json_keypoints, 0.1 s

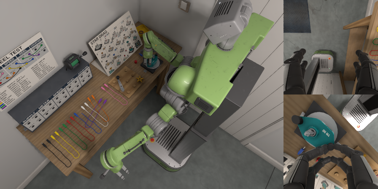R 477 -149 81, 0 1 -100, -68 73 0, 12, tips 17 -14 146, 18 14 146, -18 5 143, -18 -6 143. L 151 567 152, 1 -1 -100, 100 0 1, 126, tips 18 74 147, 18 -74 147, -18 -74 147, -18 74 147. Base. Camera -26 639 1309, 26 -39 -88, -79 -62 4
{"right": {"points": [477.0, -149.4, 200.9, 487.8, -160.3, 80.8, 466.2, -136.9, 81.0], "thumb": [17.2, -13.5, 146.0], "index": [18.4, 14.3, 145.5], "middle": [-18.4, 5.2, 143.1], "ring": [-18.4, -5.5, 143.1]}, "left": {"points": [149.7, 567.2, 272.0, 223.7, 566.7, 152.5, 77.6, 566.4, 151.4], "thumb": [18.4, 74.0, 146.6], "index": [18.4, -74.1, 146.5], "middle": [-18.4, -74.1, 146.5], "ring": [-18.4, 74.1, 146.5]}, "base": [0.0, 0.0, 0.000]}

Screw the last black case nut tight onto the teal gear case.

{"right": {"points": [480.0, -154.3, 201.4, 484.0, -162.9, 81.4, 476.5, -144.4, 81.5], "thumb": [17.9, 3.4, 138.0], "index": [18.4, -5.8, 136.1], "middle": [-18.4, -9.7, 135.1], "ring": [-18.4, 8.4, 135.4]}, "left": {"points": [149.8, 567.7, 271.7, 223.7, 567.1, 152.3, 77.7, 566.8, 151.2]}}
